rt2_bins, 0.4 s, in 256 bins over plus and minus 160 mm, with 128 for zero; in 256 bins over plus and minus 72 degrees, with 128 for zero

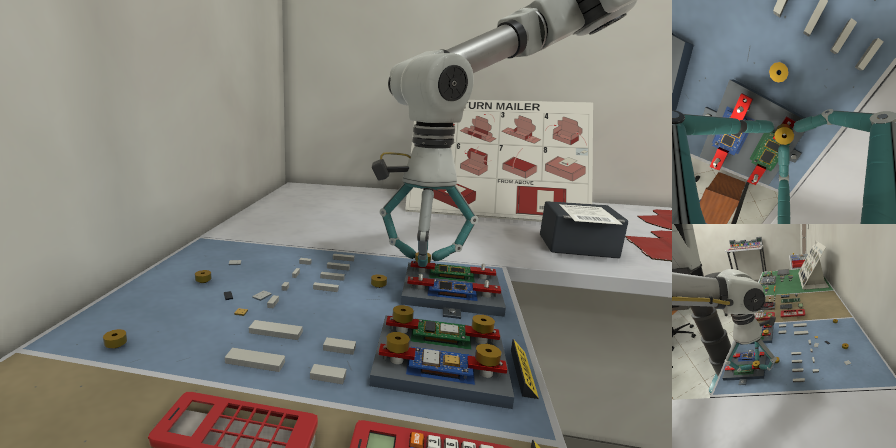R 317 -361 11, 0 1 -100, -2 -100 -1, 30, tips 0 -22 168, 19 11 168, -18 11 167. Base. Camera 308 315 298, 21 -93 -30, -97 -22 2

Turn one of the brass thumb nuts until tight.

0 128 128 128 128 128 212 211 128 128 128 128 128 128 128 128 128 128 128 128
